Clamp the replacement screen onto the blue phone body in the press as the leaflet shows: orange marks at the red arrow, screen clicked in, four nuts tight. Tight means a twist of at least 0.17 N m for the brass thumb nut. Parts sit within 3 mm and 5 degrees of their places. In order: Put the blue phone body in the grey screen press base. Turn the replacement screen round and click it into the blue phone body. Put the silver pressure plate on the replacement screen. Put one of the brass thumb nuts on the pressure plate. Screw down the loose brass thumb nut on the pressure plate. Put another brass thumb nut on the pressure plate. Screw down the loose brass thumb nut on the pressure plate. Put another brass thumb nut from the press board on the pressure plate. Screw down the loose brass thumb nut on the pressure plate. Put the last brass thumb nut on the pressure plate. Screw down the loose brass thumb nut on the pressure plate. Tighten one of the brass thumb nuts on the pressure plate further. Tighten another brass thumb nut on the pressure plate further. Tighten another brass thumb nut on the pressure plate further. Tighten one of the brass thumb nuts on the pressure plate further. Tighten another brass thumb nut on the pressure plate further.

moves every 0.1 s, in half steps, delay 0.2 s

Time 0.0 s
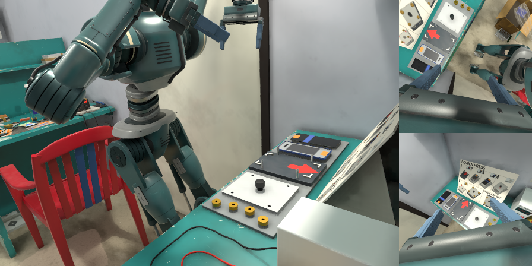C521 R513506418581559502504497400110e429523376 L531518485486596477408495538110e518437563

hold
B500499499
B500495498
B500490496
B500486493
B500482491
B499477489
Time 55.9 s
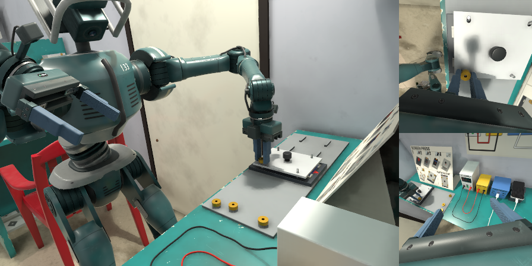C521 R455533354579559484483497402110e364549332 L538599437501600500555500416021e533530511

L500500500500614500500
L500500500500614500500
L500500500500614500500e500498497
L500500500500614500500
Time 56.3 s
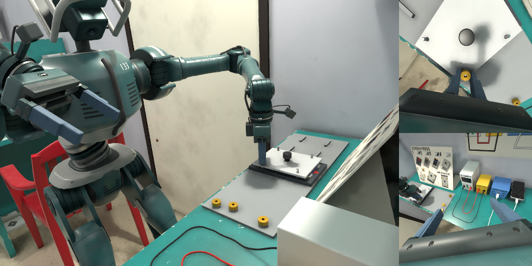C521 R455533354579559484483497402110e363549332 L538599437501600500474500404021e533530511

L500500500500614500500
L500500500500614500500
L500500500500614500500e499496499
L500500500500614500500
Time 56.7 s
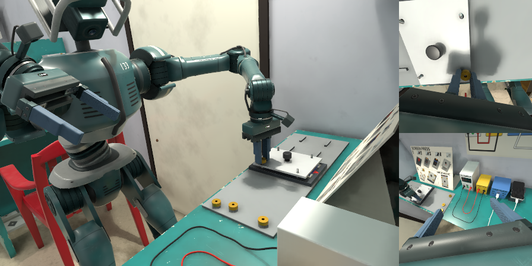C521 R455533354579559484483497402110e363549332 L538599437500600500410500456021e532530511

L500500500500614500500
L500500500500614500500
L500500500500614500500e500496500
L500500500500616500500
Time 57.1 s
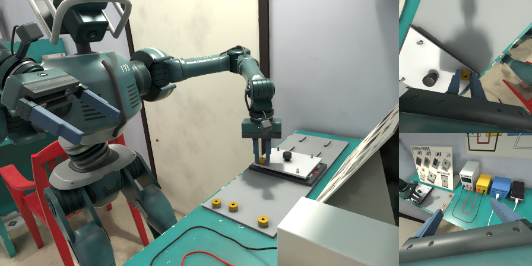C521 R455533354579559484483497402110e364550331 L538599437500600500407500538021e532530511

L500500500500616500500
L500500500500614500500
L500500500500614500500e500496500
L500500500500614500500
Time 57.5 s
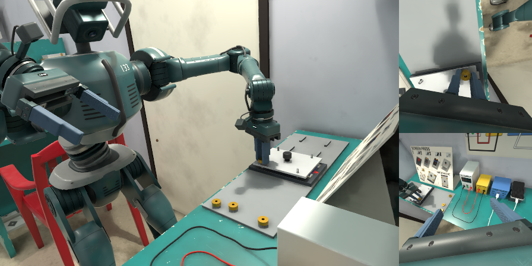C521 R455533354579559484483497402110e364550332 L538599437500600500467500595021e532530511

L500500500500614500500
L500500500500614500500
L500500500500614500500e500496500
L500500500500612500500
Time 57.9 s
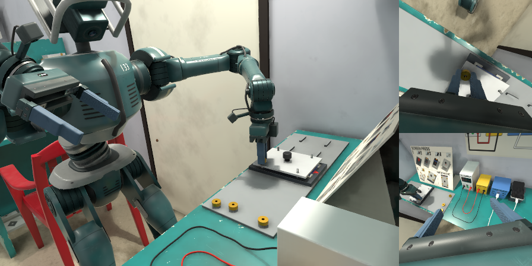C521 R455533354579559484483497402110e364549332 L538599437500600500549500587021e533530510

L500500500500576500500
L500500500500532500500
hold
hold
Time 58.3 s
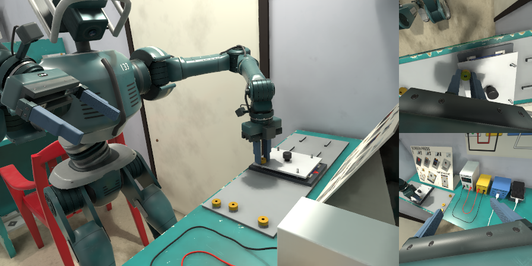C521 R455533354579559484483497402110e364549332 L538599437500600500592500540021e533530510

L500500500500498500515
L500500500500498500509
L500500500500500500500
hold
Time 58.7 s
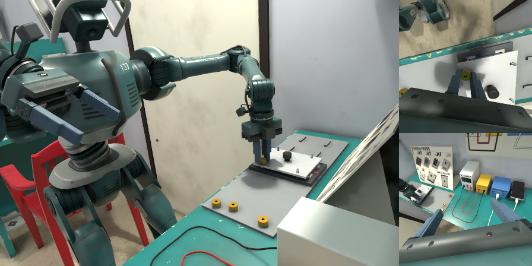C521 R455533354579559484483497402110e364549332 L538599437500600500592500539027e533530510

L500500500500496500500
L500500500500460500500
L500500500500412500500
L500500500500386500500e500496497
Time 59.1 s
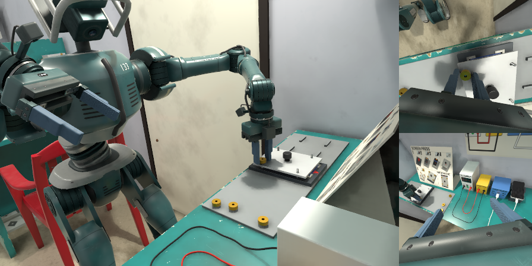C521 R455533354579559484483497402110e364549332 L538599437500600500590500543030e533530510

L500500500500380500500
L500500500500380500500
L500502500500378500500
L500500500500378500500e500500500
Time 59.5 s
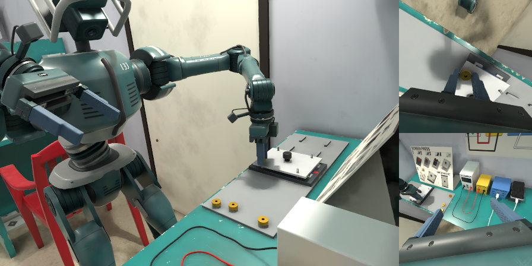C521 R455533354579559484483497402110e363549332 L538599437500600500530500595030e533529510

L500498500500380500500
L500500500500380500500
L500502500500378500500e499496501
L500500500500378500500
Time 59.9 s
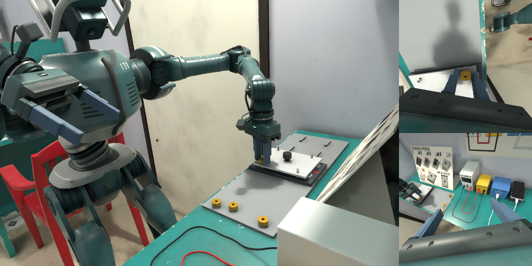C521 R455533354579559484483497402110e363549332 L538599437500600500444500583030e533530510

L500498500500380500500
L500498500500380500500
L500500500500378500500
L500500500501378499500e500496503
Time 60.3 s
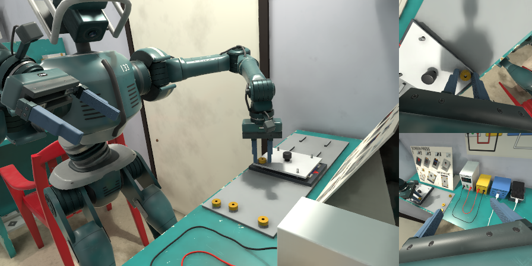C521 R455533354579559484483497402110e364550332 L538599437500600500400500508030e533530510

L500500500501380499500
L500500500500380500500
L500502500500378500500
L500500500500378500500e500496500
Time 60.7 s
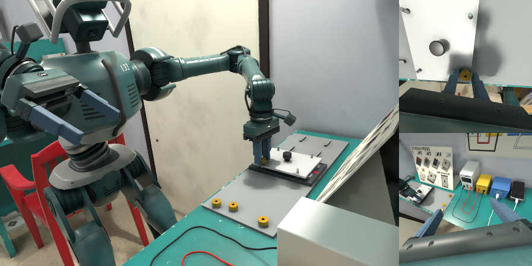C521 R455533354579559484483497402110e364549332 L538599437500600500431501427030e533530510

L500500500500380500500
L500500500500380500500
L500502500500378500500
L500500500500378500500e500500497
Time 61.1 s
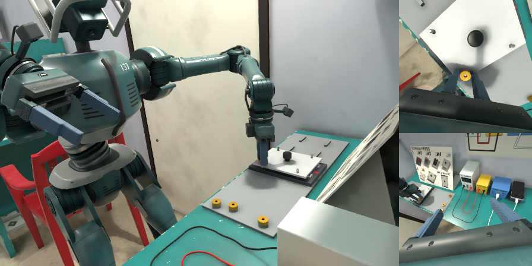C521 R455533354579559484483497402110e364549332 L538599437500600500514500401030e533530511

L500500500500382500500
L500500500500410500500
L500500500500444500486
L500500500500474500500
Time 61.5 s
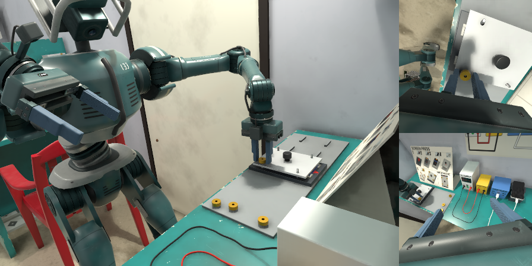C521 R455533354579559484483497402110e363549332 L538599437501600500585500447030e532530511

hold
hold
L500500500500504500500
L500500500500538500492
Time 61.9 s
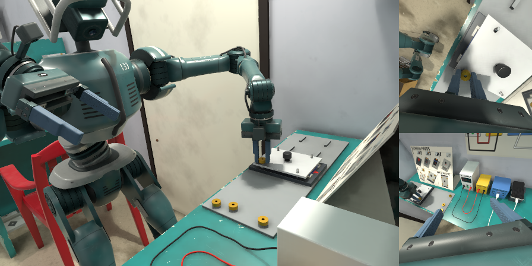C521 R455533354579559484483497402110e363549332 L538599437500600500593500462022e532531511

L500500500500582500500e500494497
L500500500500608500500
L500500500500614500500
L500500500500614500500
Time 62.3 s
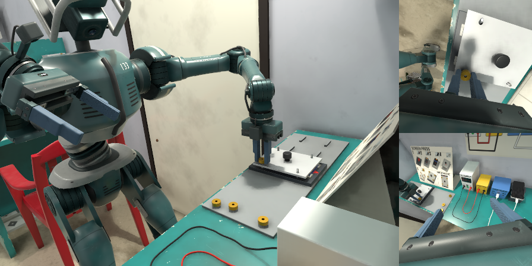C521 R455533354579559484483497402110e363549332 L538599437500600500571500429022e533530511

L500500500500614500500
L500500500500614500500e499494499
L500500500500614500500
L500500500500614500500
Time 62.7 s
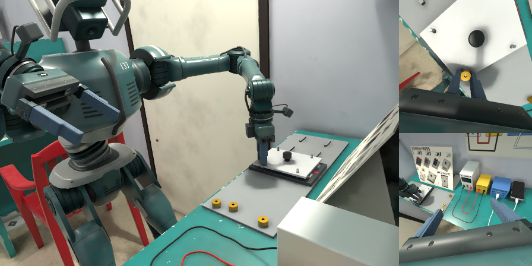C521 R455533354579559484483497402110e363549332 L538599437500600500494500400021e532531511

L500500500500614500500
L500500500500614500500
L500500500500614500500e500496497
L500500500500614500500
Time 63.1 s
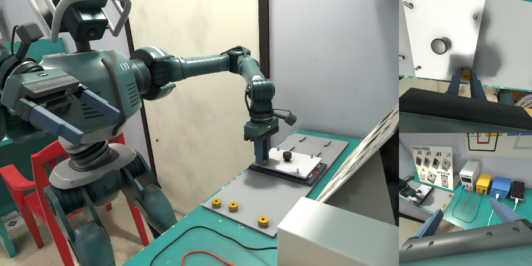C521 R455533354579559484483497402110e363549332 L538599437500600500421500438021e533530511

L500500500500614500500
L500500500500614500500
Re501500499 L500500500500614500500e500496500
L500500500500614500500
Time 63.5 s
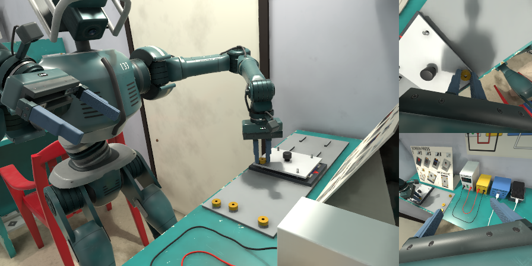C521 R455533354579559484483497401110e363549332 L538599437500600500402500518021e533530510

L500500500500614500500
L500500500500614500500
L500500500500614500500e500496497
L500500500500614500500
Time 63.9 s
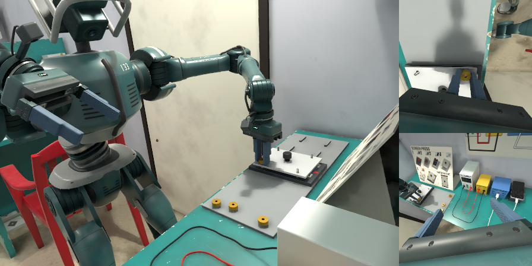C521 R455533354579559484483497402110e363549332 L538599437500600500448500585021e533530510

L500500500500614500500
L500500500500614500500
L500500500500614500500e500496497
Re504504499 L500500500500614500500
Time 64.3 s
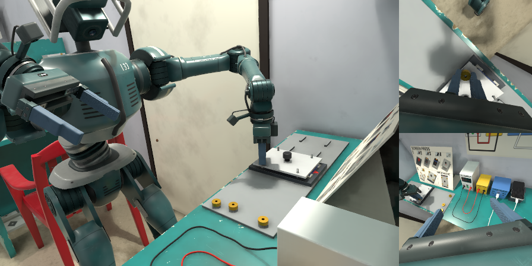C521 R455533354579559484483497402110e363549332 L538599437501600500529500596021e533530510

L500500500500612500500
L500500500500576500500
L500500500500532500500
hold
